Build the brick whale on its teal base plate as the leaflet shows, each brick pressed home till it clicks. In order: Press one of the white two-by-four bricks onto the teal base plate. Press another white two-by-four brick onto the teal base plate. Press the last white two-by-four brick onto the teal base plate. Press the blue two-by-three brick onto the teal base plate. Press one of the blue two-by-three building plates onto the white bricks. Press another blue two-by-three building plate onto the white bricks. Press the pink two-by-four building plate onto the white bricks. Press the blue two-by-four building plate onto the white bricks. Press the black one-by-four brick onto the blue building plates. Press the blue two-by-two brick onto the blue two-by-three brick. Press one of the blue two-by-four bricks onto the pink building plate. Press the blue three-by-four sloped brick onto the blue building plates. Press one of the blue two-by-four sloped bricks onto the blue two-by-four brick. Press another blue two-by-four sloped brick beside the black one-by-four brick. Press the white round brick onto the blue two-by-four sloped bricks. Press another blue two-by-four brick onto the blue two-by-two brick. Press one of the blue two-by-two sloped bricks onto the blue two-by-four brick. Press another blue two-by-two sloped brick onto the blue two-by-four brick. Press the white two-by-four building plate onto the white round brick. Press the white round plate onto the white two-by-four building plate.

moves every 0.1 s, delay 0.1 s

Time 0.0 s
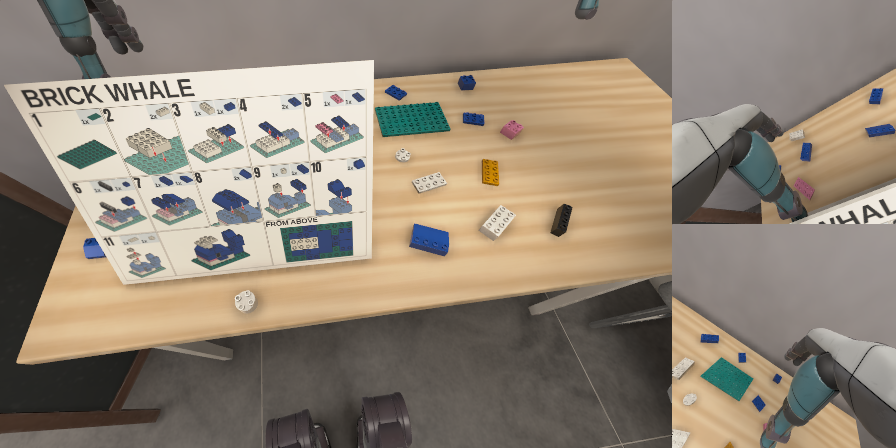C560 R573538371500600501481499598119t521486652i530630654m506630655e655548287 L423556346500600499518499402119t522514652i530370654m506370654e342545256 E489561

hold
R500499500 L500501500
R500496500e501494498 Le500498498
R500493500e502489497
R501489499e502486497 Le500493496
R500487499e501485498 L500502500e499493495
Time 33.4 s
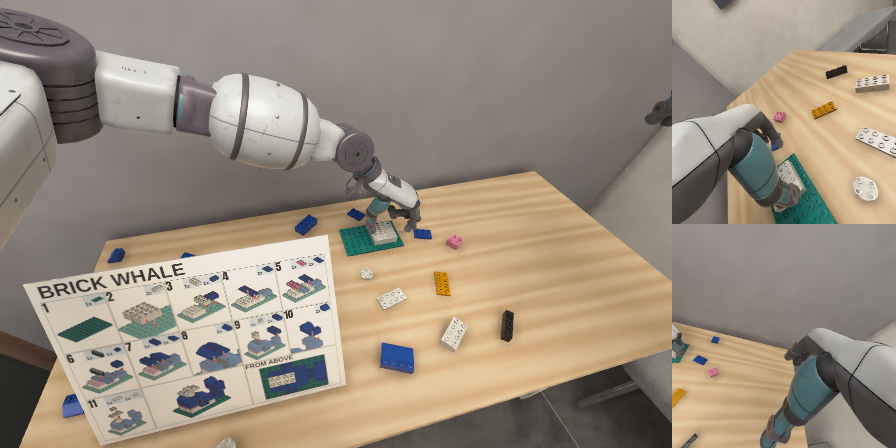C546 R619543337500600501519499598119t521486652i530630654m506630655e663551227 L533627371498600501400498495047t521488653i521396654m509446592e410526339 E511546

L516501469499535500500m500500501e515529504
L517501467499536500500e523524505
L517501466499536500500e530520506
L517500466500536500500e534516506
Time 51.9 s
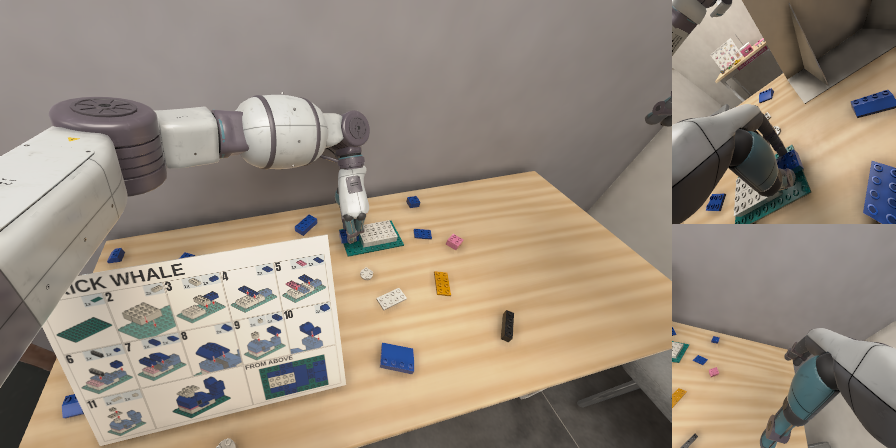C546 R619543337500600501519499598119t521486652i530630654m506630655e663551226 L507634374500600500476500597012t521465653i523419655m509445579e419550340 E511546

L505503501
L504502501499499501500
L502502500
L501502500500499500500
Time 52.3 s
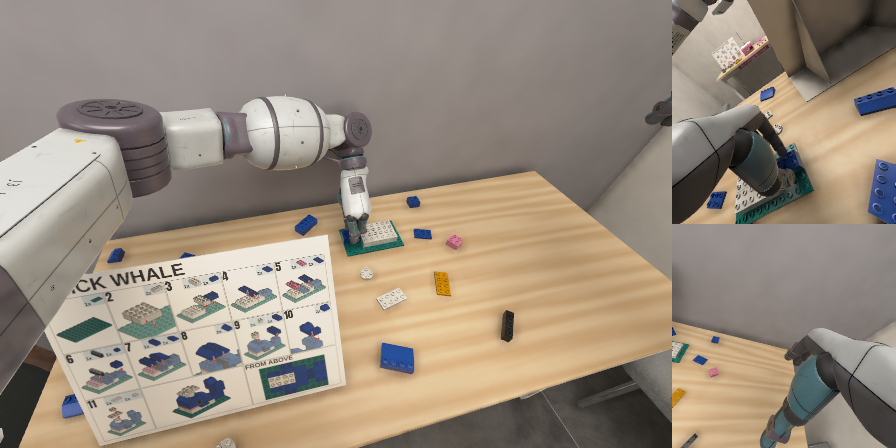C546 R619543337500600501519499598119t521486652i530630654m506630655e663551226 L509635375500600499475500597012t521465653i523419655m509445579e421550340 E511546

L501504500
L500504500
L500504500
Le500497500
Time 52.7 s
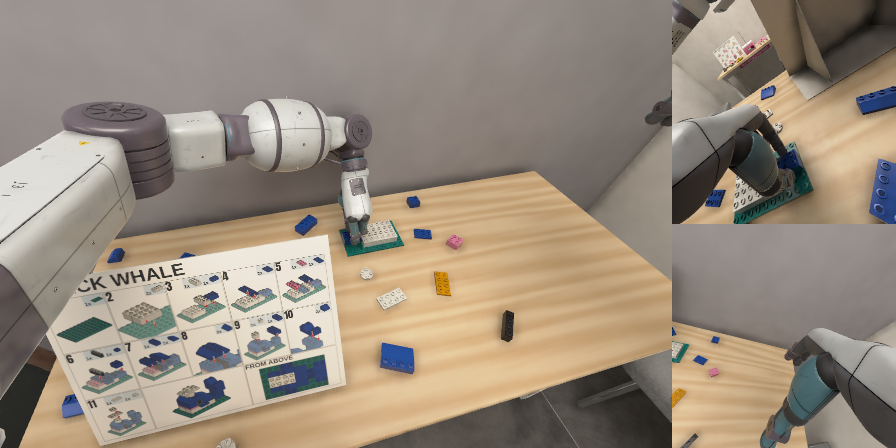C546 R619543337500600501519499598119t521486652i530630654m506630655e663551226 L509636375500600499474500597012t521465653i523419655m509445579e422551340 E511546

hold
hold
hold
L500507500t504474492i504525492m500499500
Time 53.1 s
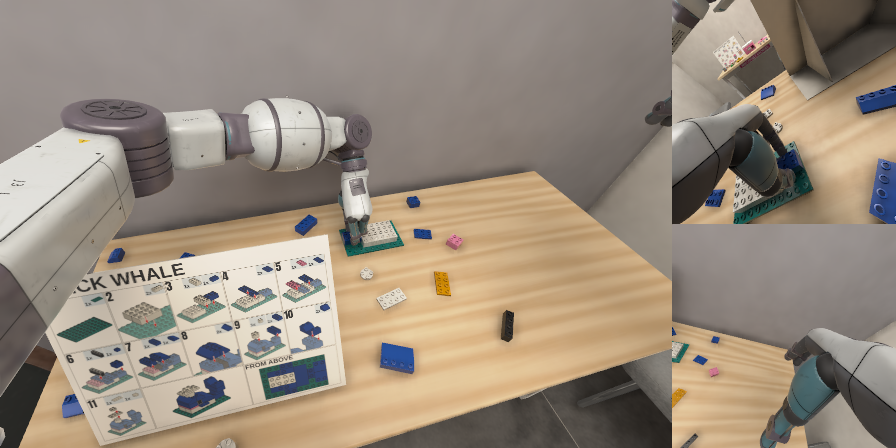C546 R619543337500600501519499598119t521486652i530630654m506630655e663551227 L509636375500600500474500597012t521465653i523419655m509445579e422550341 E511546

L500511500t504473491i504526491
L500514500
L499514500t504473491
L499514500t502473491i504527491
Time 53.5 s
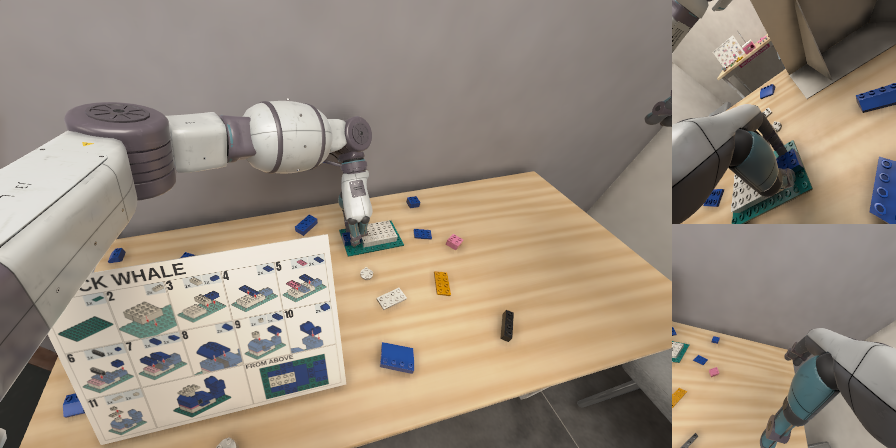C546 R619543337500600501519499598119t521486652i530630654m506630655e663551227 L510638375500600500474500597012t522464653i523419654m509444579e422552341 E511546

hold
L500511500
L500508500
hold
L500508500
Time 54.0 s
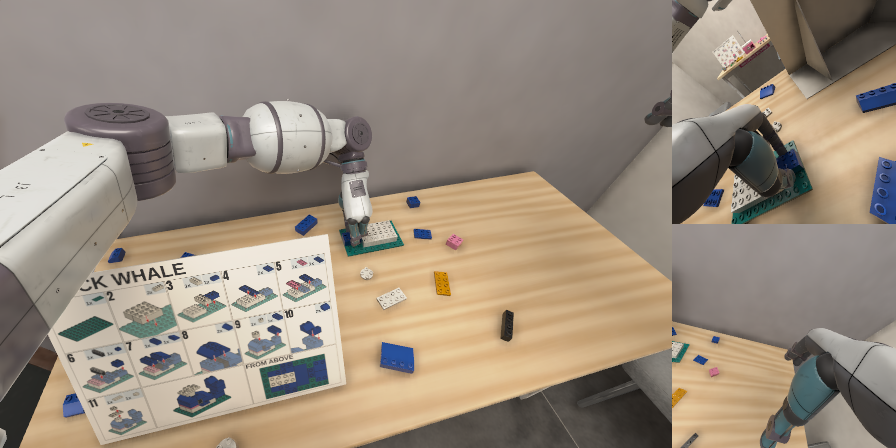C546 R619543337500600501519499598119t521486652i530630654m506630655e663551227 L509637375500600500474500597012t522465653i523419654m509444579e422552341 E511546

hold
hold
L500504500
L500501500t502479494i503520494
Lt501493498i501507498
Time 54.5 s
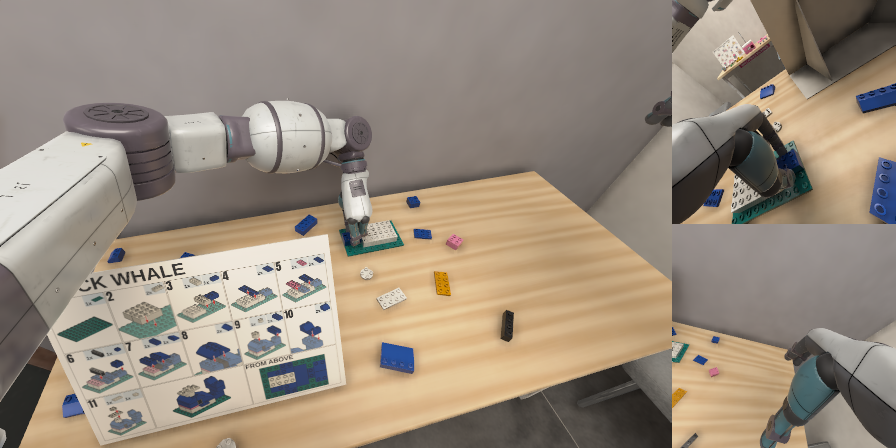C546 R619543337500600501519499598119t521486652i530630654m506630655e663551227 L509637375500600500474500597013t521465653i523419654m509444579e422552341 E511546

Lt500501500i500500499
Li500499500
L500501500t500501500
hold
Lt500502500i499498500
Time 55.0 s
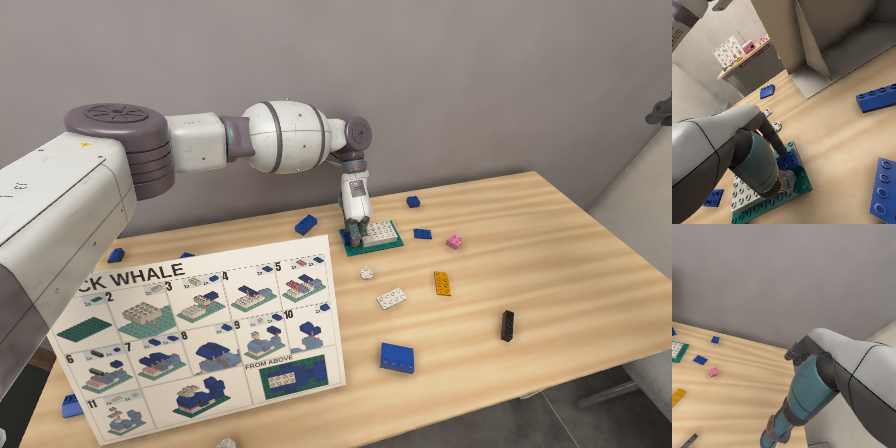C546 R619543337500600501519499598119t521486652i530630654m506630655e663551226 L509637375500600499474500597016t521467653i523417655m509444579e422552340 E511546

Lt500503500i499497500
hold
Li500499500m500501504
L500499500i500499500m500500507
L500494500m500500507
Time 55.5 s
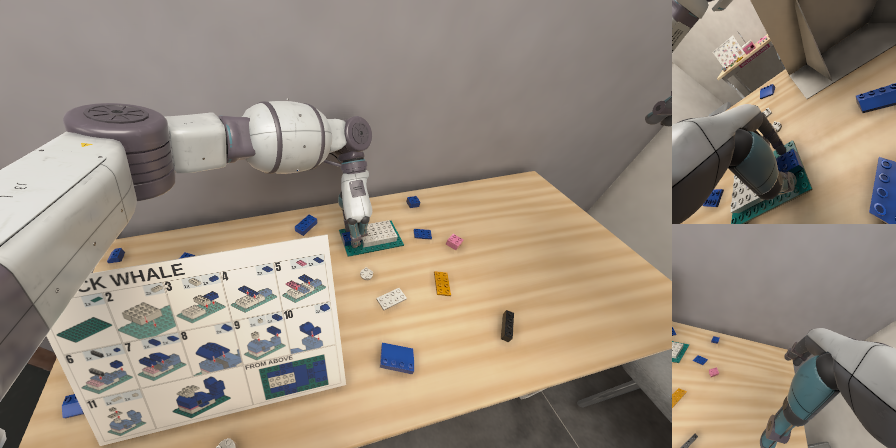C546 R619543337500600501519499598119t521486652i530630654m506630655e663551226 L509637375500600499474500597020t521470653i522414655m509444580e422552340 E511546

L500488500m500500507e498491501
L500482500m500499504e497487501
L500478500t500501500m500500503e497487501
L500480500m500500503
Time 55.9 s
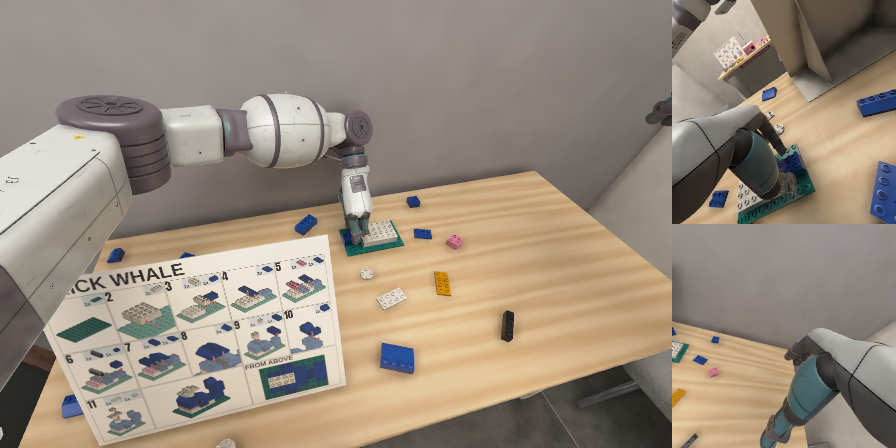C546 R619543337500600501519499598119t521486652i530630654m506630655e663551226 L509633375500600500474500597021t521470653i522413655m509445589e421549341 E511546

L500486499
L499493500
Lm500501502
hold
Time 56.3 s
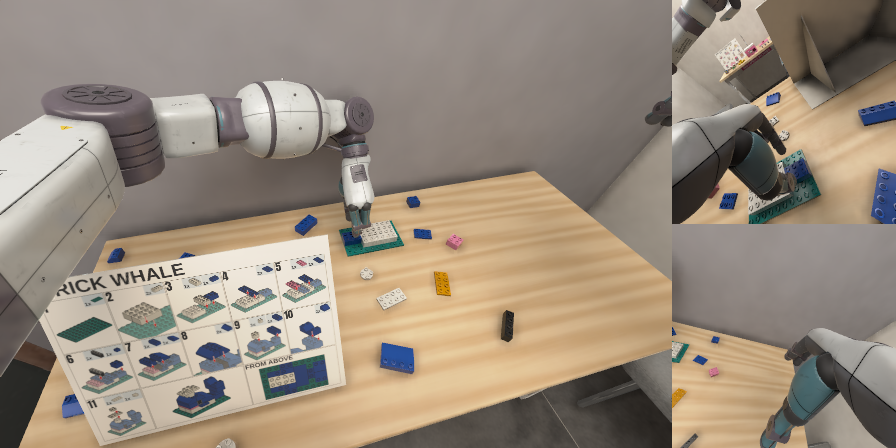C546 R619543337500600501519499598119t521486652i530630654m506630655e663551226 L509626375500600500474500597021t521471653i522413655m509445591e420546341 E511546

hold
hold
Lt500505501i499494501
Lt500518503i499482502
Lt500530502i499466500
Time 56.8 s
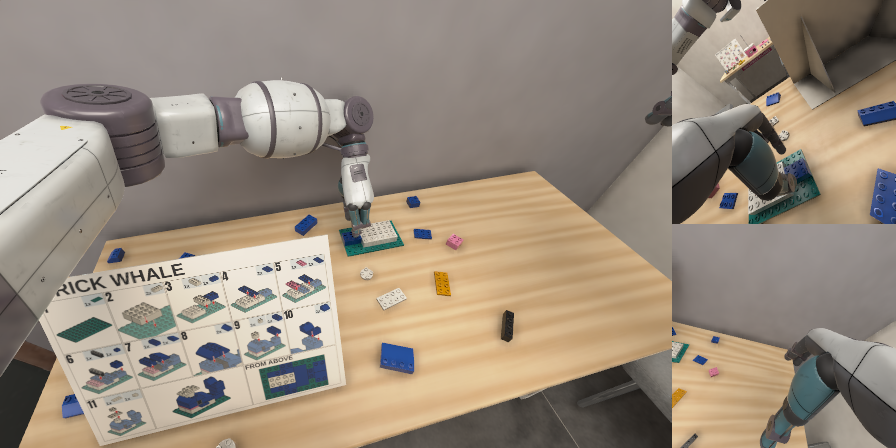C546 R619543337500600501519499598119t521486652i530630654m506630655e663551226 L509626375500600499474500597025t521473653i522410655m509446593e420546341 E511546

Lt501532499i500466497
Lt501525496i501477496
Lt500515496
Li500497499
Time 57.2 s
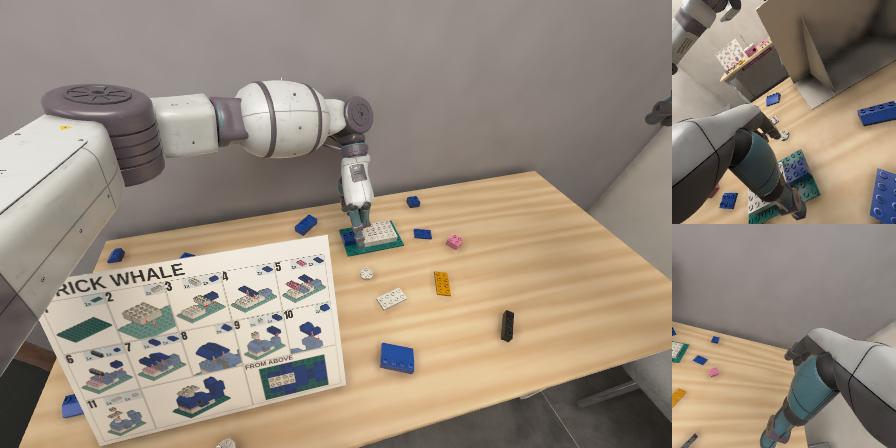C546 R619543337500600501519499598119t521486652i530630654m506630655e663551226 L509626375500600499474500597080t522509653i522372653m509446593e420546341 E511546

hold
Lt500501500
L501500501500498500500t500490502i500502501
L501500502500495500500t500487502i499506502
L501500505500488500500t500485501i500509501
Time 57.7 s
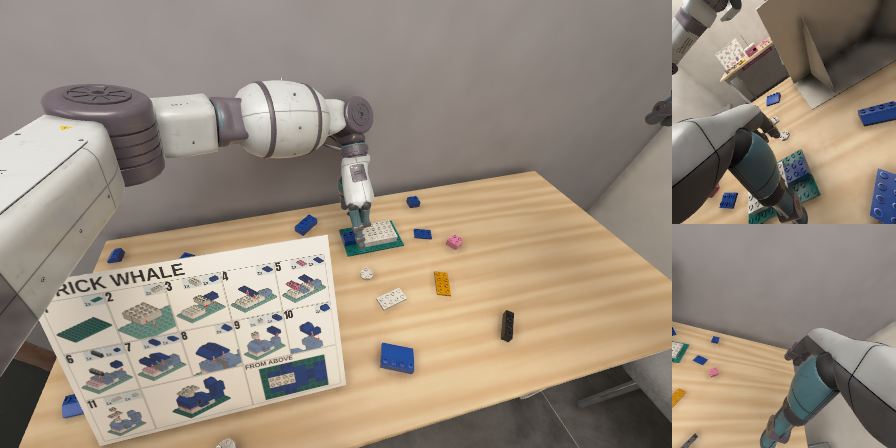C546 R619543337500600501519499598119t521486652i530630654m506630655e663551226 L509626375500600499473500596083t521512652i522371653m509446593e420546341 E511546

L501500509500480500500t500488500i500510501e485500496
L501500512500472499500t500489500i500510500e482499497
L502500515500467499500t500491500i500509500e476499494
L503500516500464499500t501491495i500510500e474499493
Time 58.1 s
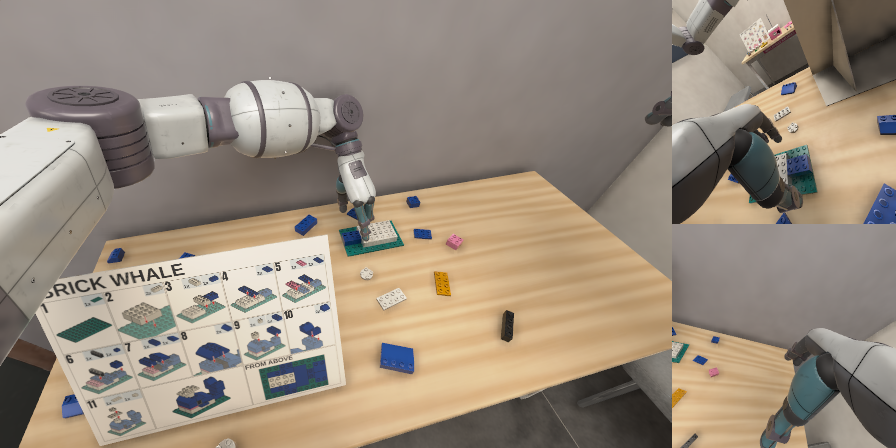C546 R619543337500600501519499598119t521486652i530630654m506630655e663551226 L510626378499600499448500585059t521494653i521384655m509446593e415546340 E511546

L503500516500463499500t502490488i500510497e471498491
L503499517501463499500t502490484i500511491e473495492
L503499517501463499500i502510486e475491492
L503499516501463498500t501494491i503509484e478487493
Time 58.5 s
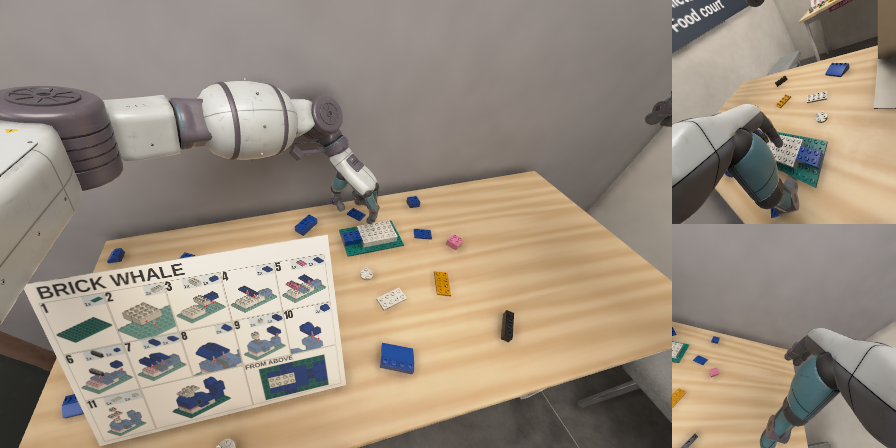C546 R619543337500600501519499598119t521486652i530630654m506630655e663551226 L511626384499600499415500552041t523482645i522396653m509446593e404544337 E511546

L503500515501463498500t501493495i503509489e483482495
L503499515501465499500i499500502e488477496
L504499513501468499500t500491497i499503504m500500497e496473499
L504499512501471499500t499502500i500502498m499500500e503468501
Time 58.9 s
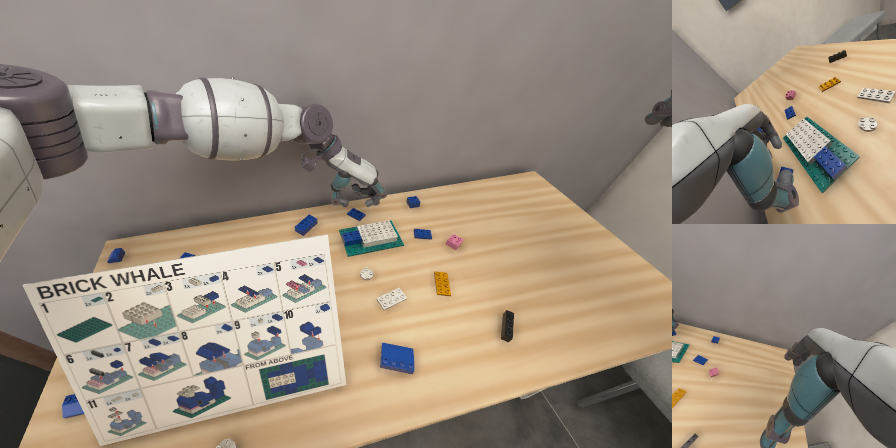C546 R619543337500600501519499598119t521486652i530630654m506630655e663551226 L513626392500600499400499494025t525473633i524409637m509446593e398537335 E511546

L503500510501474499500t500502500i501502494e509464502
L502499510501477499500t500502501m500500502e512465502
L503499509500478499500t500501500i500502499e511478502
L502503509500478500500t500496499i501508499m500500498e506497502
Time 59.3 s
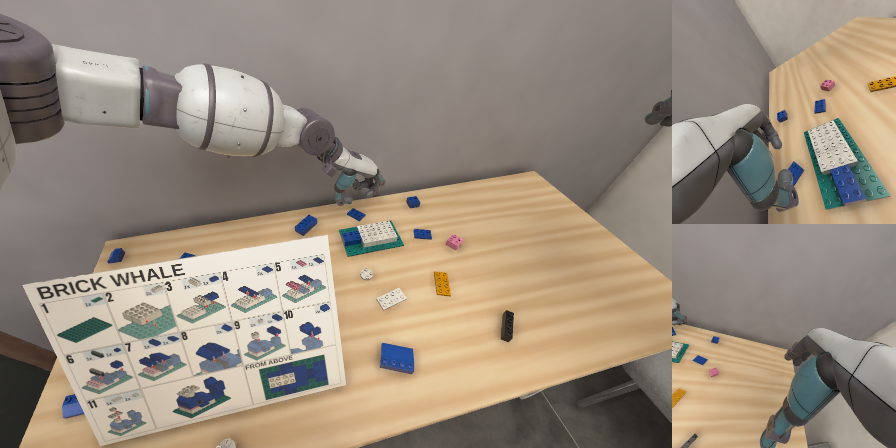C546 R619543337500600501519499598119t521486652i530630654m506630655e663551226 L514626397501600500411500455024t524472633i525410635m508446593e401523335 E511546

L502506509501478501500t500499500i500500501m500499500e503508502
L501515508501480501500t500500501i500499500m500500501e505513503
L502521509501483500500m500500501e508517504
L502523506501488500500t500501500e508518504
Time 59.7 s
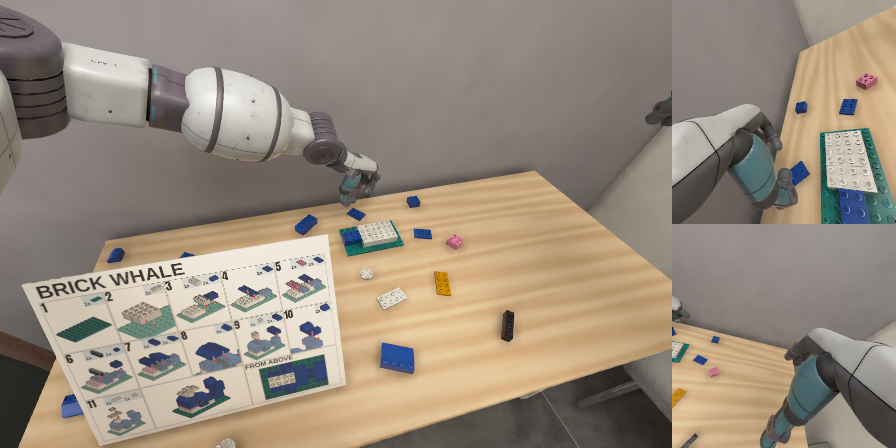C546 R619543337500600501519499598119t521486652i530630654m506630655e663551226 L515629401500600500429500429021t524471633i525412635m508445593e403524336 E511546

L501520503501493500500
L500510502501496500500
hold
hold
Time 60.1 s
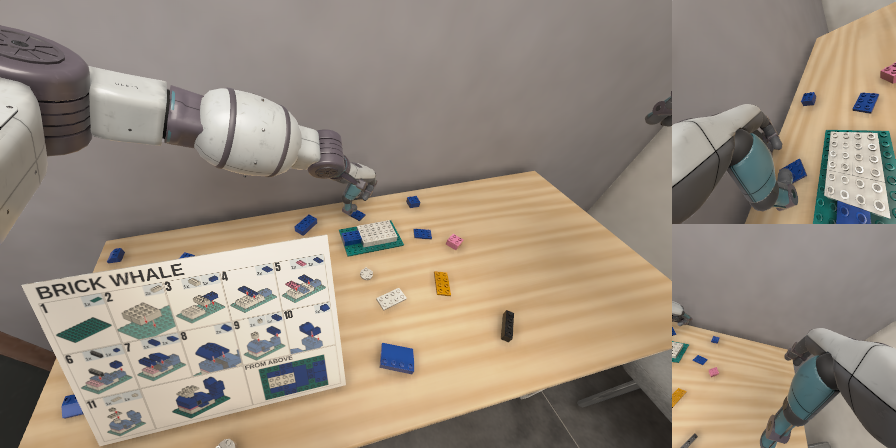C546 R619543337500600501519499598119t521486652i530630654m506630655e663551226 L515636403501600500439501421022t524472633i525412635m508446593e405530337 E511546

hold
L500501500
hold
hold
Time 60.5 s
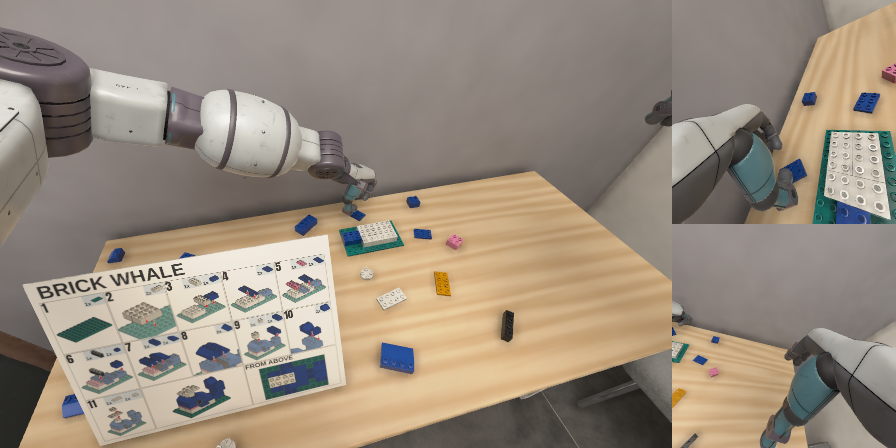C546 R619543337500600501519499598119t521486652i530630654m506630655e663551226 L515637403501600501439501421022t524472633i525412635m508446593e405531337 E511546

hold
L499505498500501501500
L497511497499501501500
L496514497499501500500
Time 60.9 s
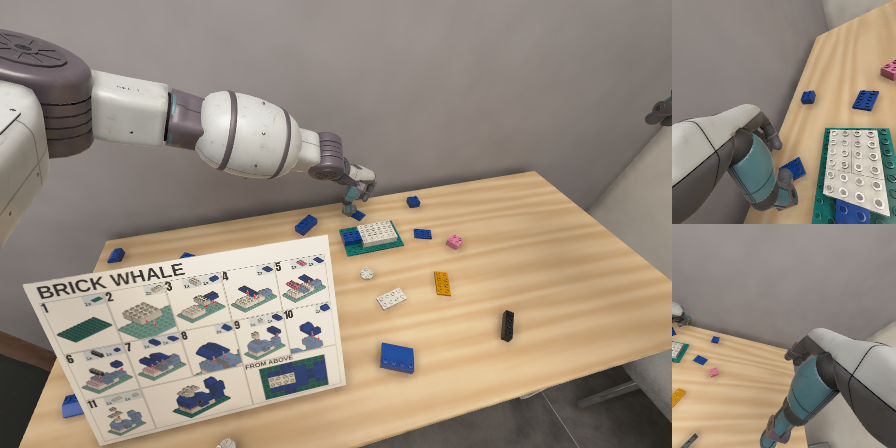C546 R619543337500600501519499598119t521486652i530630654m506630655e663551226 L515638403500600501439501421022t524472633i525412635m508446593e405531338 E511546

L496513497500501500500
L497512498
L499510499
L500507500
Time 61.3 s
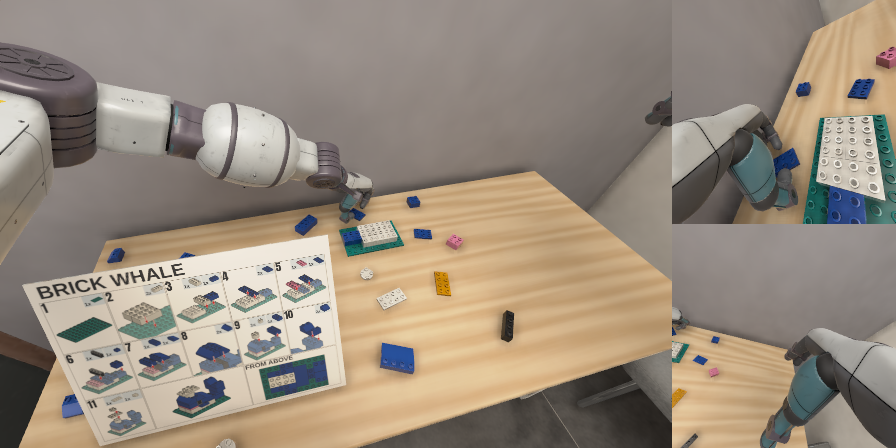C546 R619543337500600501519499598119t521486652i530630654m506630655e663551226 L513643401500600500438500422022t524472633i525412635m508446593e405534337 E511546

L500505500
L500503500
hold
hold
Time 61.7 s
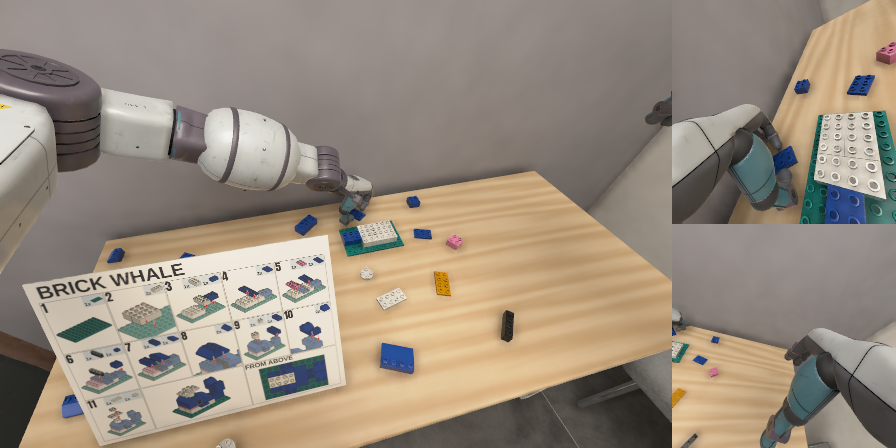C546 R619543337500600501519499598119t521486652i530630654m506630655e663551226 L513646401500600500438500422022t524472633i525412635m508446593e405536337 E511546

Lt500498500i500501500
Lt500495500i500504500
hold
Li500504500
Li500504500
Lt500499500i500504500
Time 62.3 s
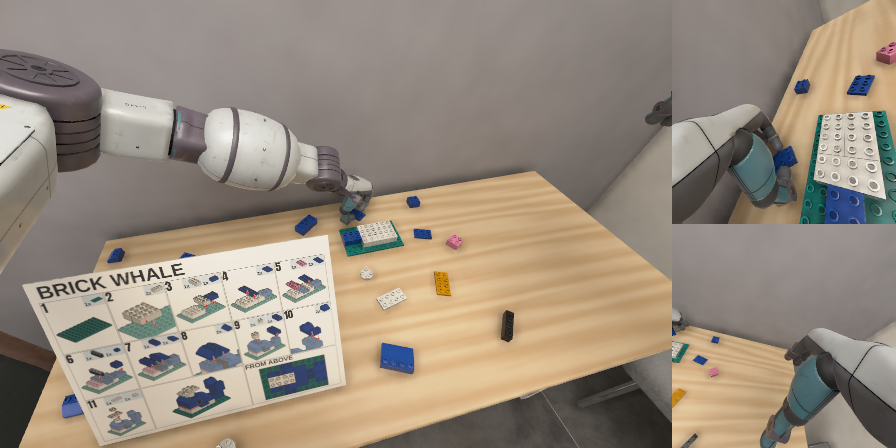C546 R619543337500600501519499598119t521486652i530630654m506630655e663551226 L513646401500600500438500422016t524467633i525416635m508446593e405536337 E511546

Lt500498500i501504500
Lt500497500i500505500
Lt500500499i500501499
Lt500498499i500502499m500500498
Lt501496498i501504498m500500496
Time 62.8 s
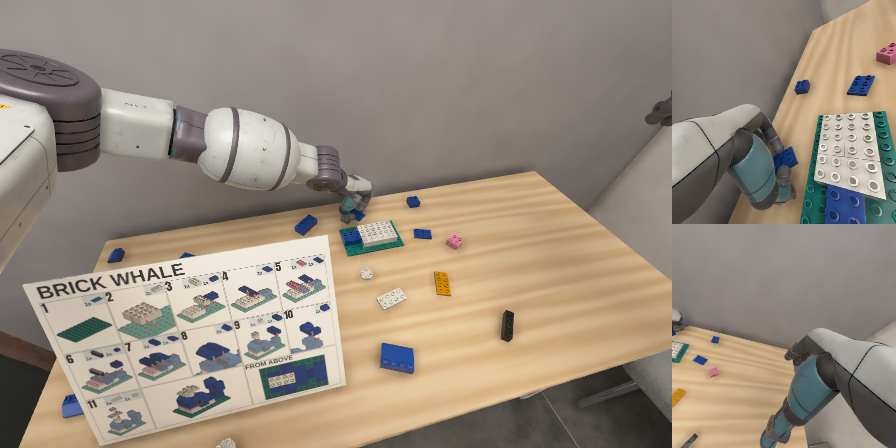C546 R619543337500600501519499598119t521486652i530630654m506630655e663551226 L513645401500600500438500422013t524466634i526420635m508446593e405536337 E511546

L500497500e502495501
L500493500i501505499m500500496
L500488500t500495498m500500496
L500483500t500494498i501506498
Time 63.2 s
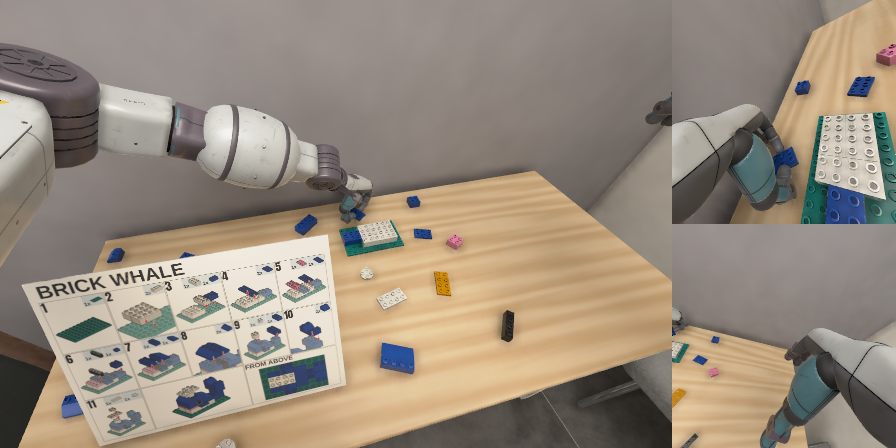C546 R619543337500600501519499598119t521486652i530630654m506630655e663551226 L513645401500600500438500422013t525466633i526420635m508446589e405534337 E511546

L501476498500502500500t500493498i501507497m500500497
L503473496500505500500e497478498
L507480491499511500500
L511491486499517501500t501491497i501509497m500500498
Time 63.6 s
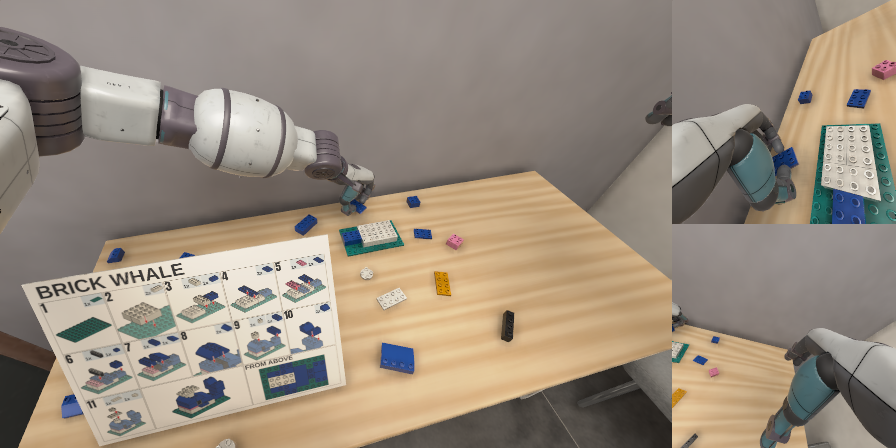C546 R619543337500600501519499598119t521486652i530630654m506630655e663551226 L514635400500600500435500424013t524466634i526420636m508445585e403528337 E511546

L514499483500522500500
L516499482500524500500t501490496i502510496m500499497
L515500481500523500500
L514500482500522500500
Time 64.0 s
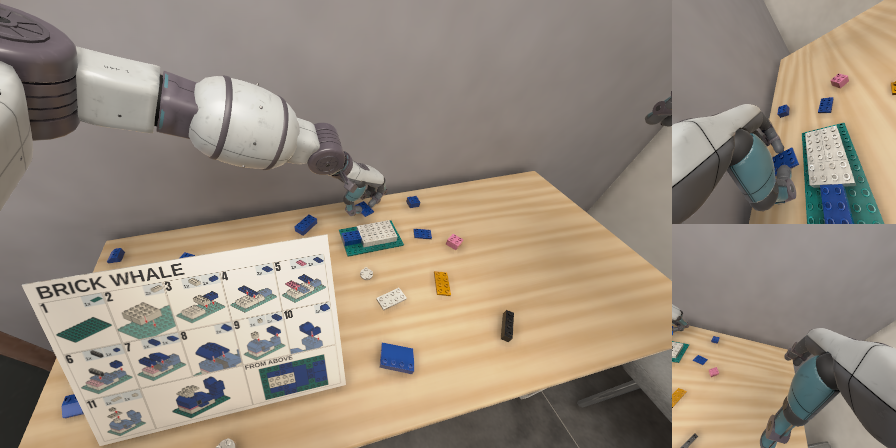C546 R619543337500600501519499598119t521486652i530630654m506630655e663551226 L519633393499600500415499447013t524466634i526420636m508445582e406524337 E511546

L510502485499518500500t501488496i501511495m500500498
L508502489499514500500e498517500
L506504493499510500500e502513501
L504506495499506500500
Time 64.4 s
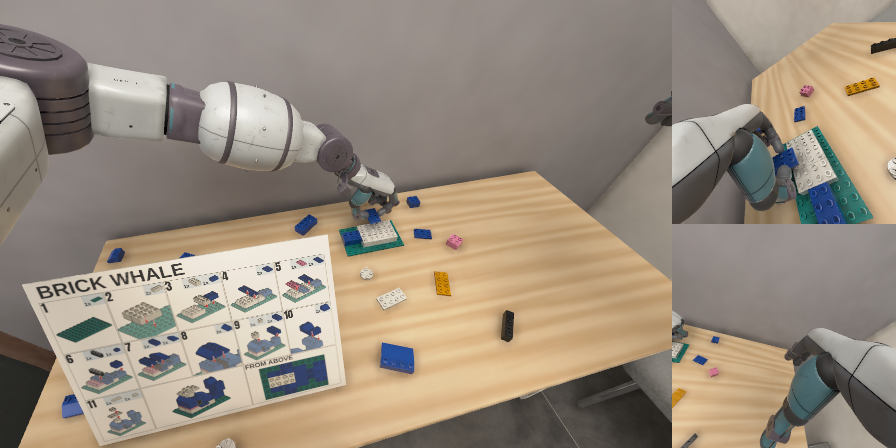C546 R619543337500600501519499598119t521486652i530630654m506630655e663551227 L524633387499600500405499469013t524466634i526420636m509444580e406530338 E511546

L502505498500503499500
L501504499
hold
hold
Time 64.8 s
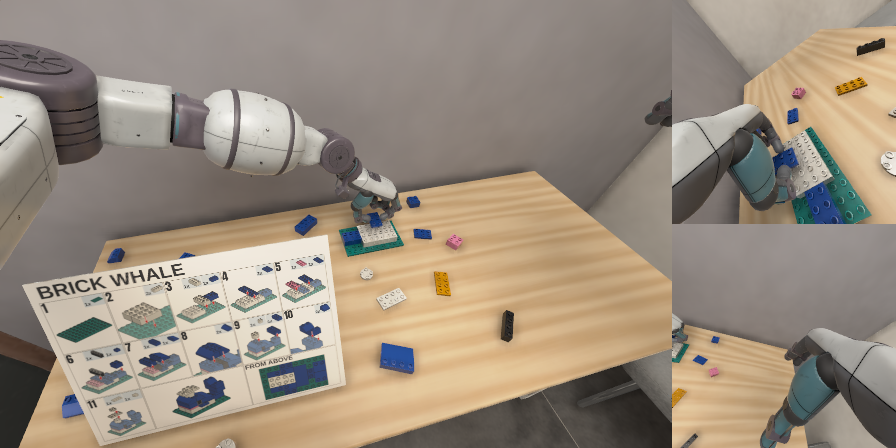C546 R619543337500600501519499598119t521486652i530630654m506630655e663551226 L525635386500600500403500478013t524466634i526420636m509445579e406534338 E511546

L500500500
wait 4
L500501500497499500500
L500501500494499500500
L499502500494499500500
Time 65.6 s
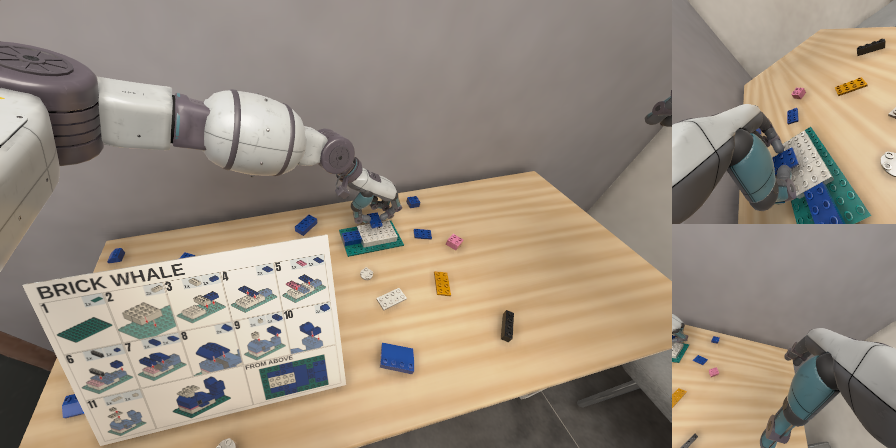C546 R619543337500600501519499598119t521486652i530630654m506630655e663551226 L525635386500600499403500477013t524466634i526420636m509445579e406535338 E511546

L500503500495499499500
L500505500
L500505500498500500500
L500505499
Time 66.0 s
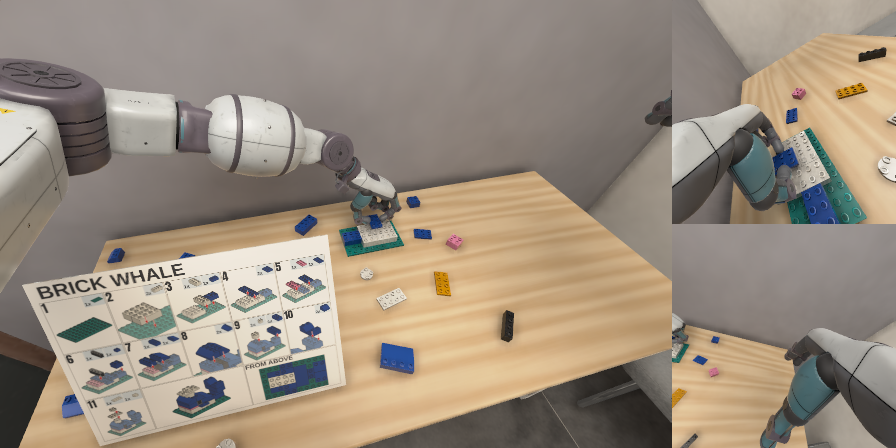C546 R619543337500600501519499598119t521486652i530630654m506630655e663551226 L525636385501600491403499476013t524466634i526420636m509445579e406538338 E511546

L500505499500500500500
L500504500
hold
hold
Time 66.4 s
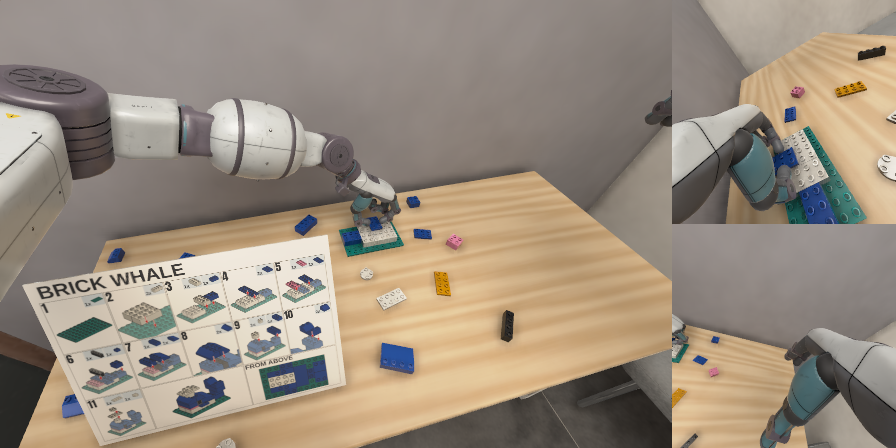C546 R619543337500600501519499598119t521486652i530630654m506630655e663551226 L525638385501600491403498476013t524466634i526420636m509445579e406540338 E511546

hold
hold
L500505500t502483493i503515493
L500507500t502482492i503516492
L499508500m500500499
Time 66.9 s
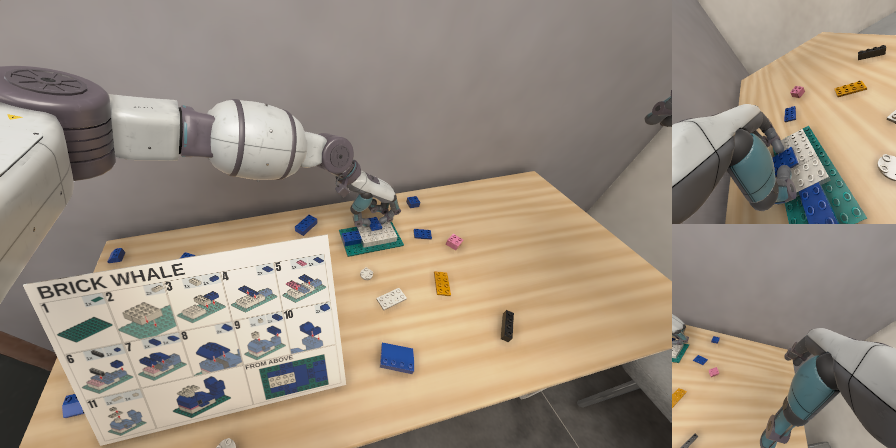C546 R619543337500600501519499598119t521486652i530630654m506630655e663551227 L525638385501600491403498476013t524466634i526420636m509445579e407540338 E511546

L499508500
L499505500e502498501
L499501500t501486494i502513494
L500500500t501495498i501505498
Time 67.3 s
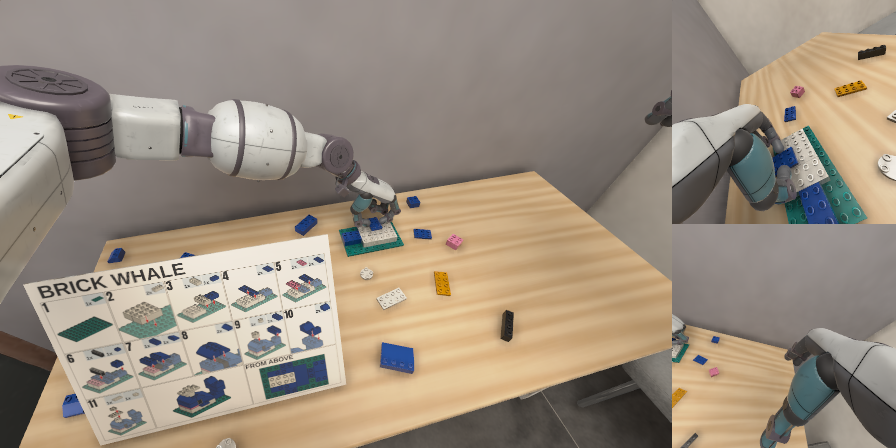C546 R619543337500600501519499598119t521486652i530630654m506630655e663551227 L525638385501600491403498476013t524466634i526420635m509445579e407540338 E511546

Lt500501500i500499500
hold
Lt500501500i500498500
L500500500t500502500
Lt500504500i499496500
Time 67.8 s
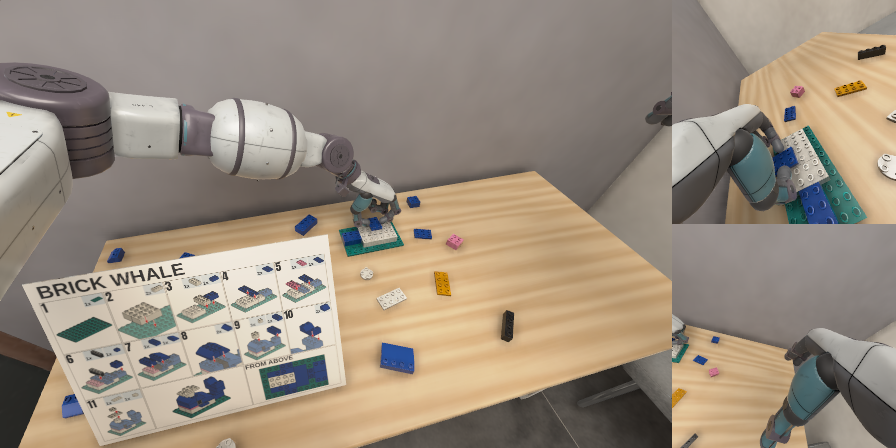C546 R619543337500600501519499598119t521486652i530630654m506630655e663551227 L525638385501600491403498476014t524467634i526420635m509445578e407539338 E511546

Lt500504500i499493500m500501504
Lt500502500i499493500m500500507
Li499495500m500499509
L500499500t500499499m500500508
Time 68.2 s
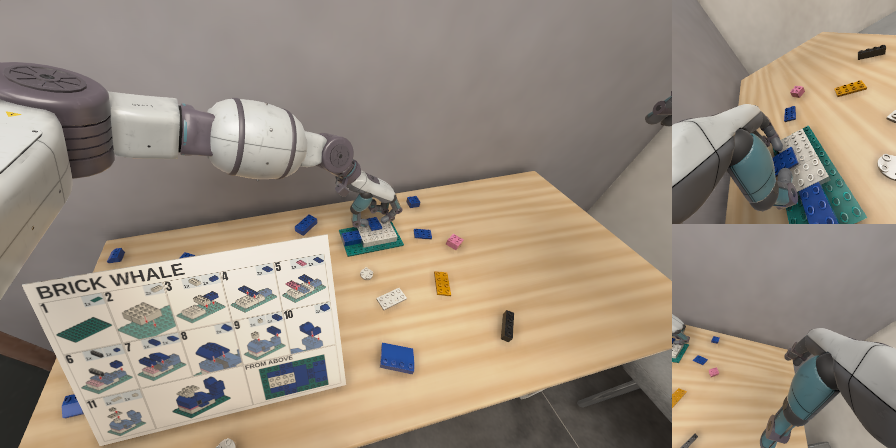C546 R619543337500600501519499598119t521486652i530630654m506630655e663551226 L525638385501600491403498476021t524471634i525413635m509445582e407539338 E511546

L500493500m500501506
L499487499i500502500m500501505
L493488495503500500500
L487494492505500501500
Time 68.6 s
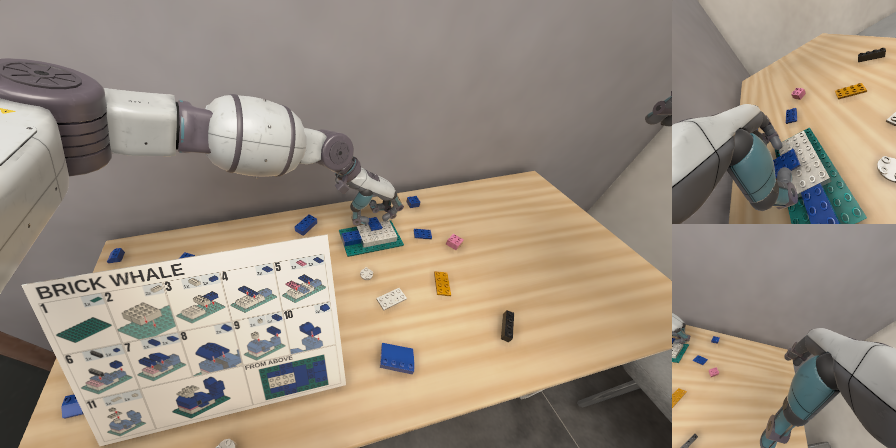C546 R619543337500600501519499598119t521486652i530630654m506630655e663551226 L525636385501600491403498476021t524470633i525411635m509446591e406538338 E511546

L485498491506500501500i500501500
L487502492505500500500e490485496
L492506495503500500500e495492498
L497508499
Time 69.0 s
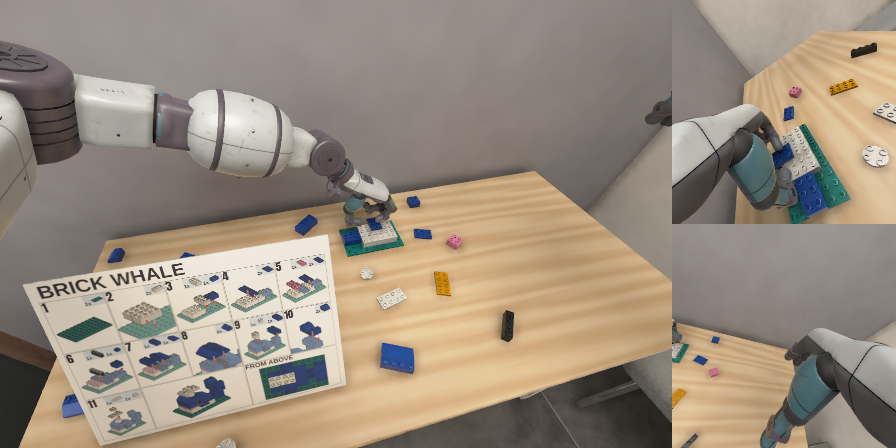C546 R619543337500600501519499598119t521486652i530630654m506630655e663551226 L519634382500600499403500476020t524470633i525413635m509446593e400532336 E511546

L500512500
L500512501
L500514500
L499514500500500501500
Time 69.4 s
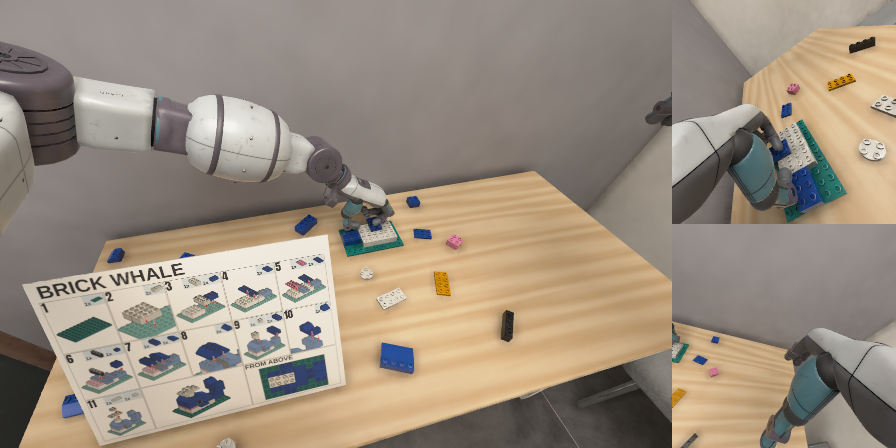C546 R619543337500600501519499598119t521486652i530630654m506630655e663551227 L519637382500600500403500476019t524470633i526416633m509446593e400533336 E511546

L498514500i499497504
L497512499i499496505
L497506499i499495506
L497500499i499495506
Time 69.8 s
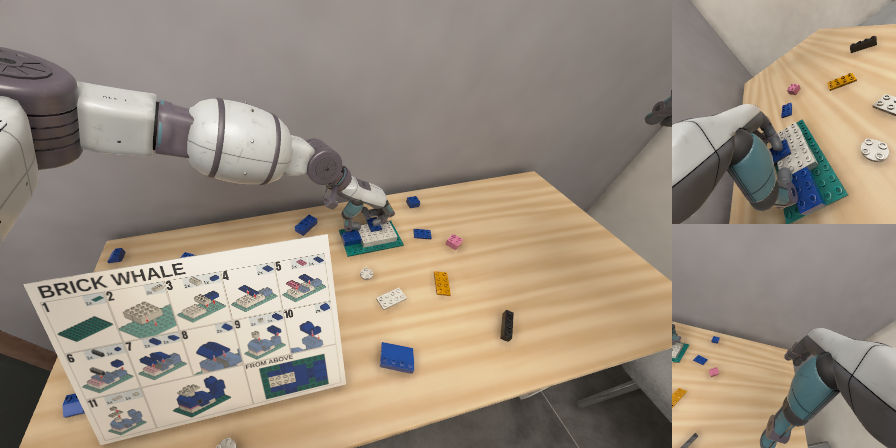C546 R619543337500600501519499598119t521486652i530630654m506630655e663551227 L519638382501600500403502476018t524470633i526417631m509446593e400534336 E511546

L498500499i499495506
hold
Li499496503
hold
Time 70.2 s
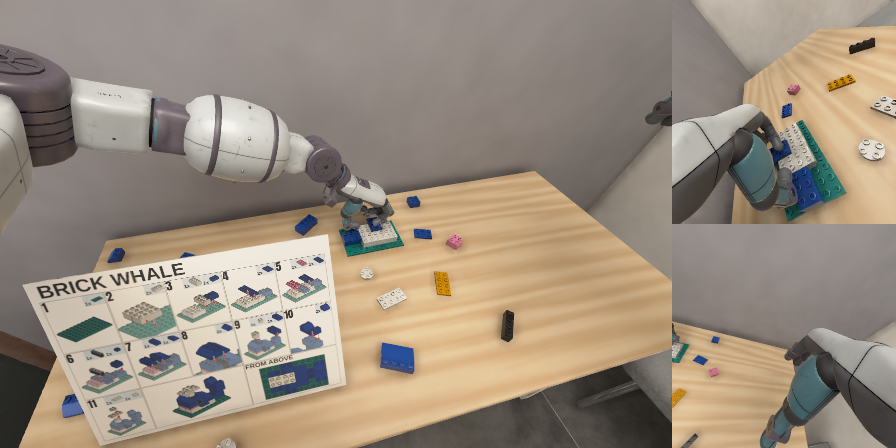C546 R619543337500600501519499598119t521486652i530630654m506630655e663551227 L519636381501600500403501476019t524470633i526414636m509446593e399533336 E511546

hold
L500503501i498496502
L500500501e503495501
L501494501i499496501
L503486500500498500500t500501500i500499498
L507482500500494500500t500502500i500501497
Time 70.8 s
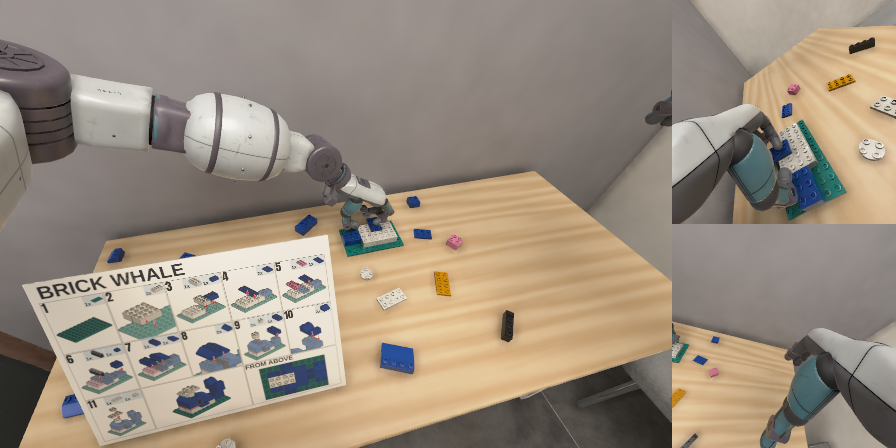C546 R619543337500600501519499598119t521486652i530630654m506630655e663551226 L519636381500600500403500476021t524470633i524410638m509446593e400531335 E511546

L512482500500489500500
L518489499500485500500i500501499e517483505
L522497500500482500500e514501505
L523502500499480500500e510522505
